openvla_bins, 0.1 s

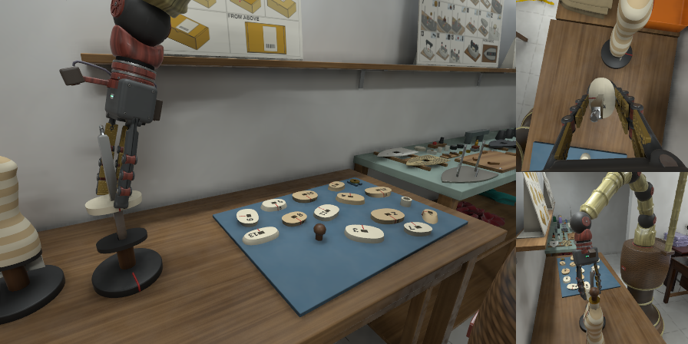R -239 29 451, -22 96 14, -64 -25 72, 55. Camera 355, 1 -94 -34

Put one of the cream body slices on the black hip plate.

128 140 133 127 128 127 98
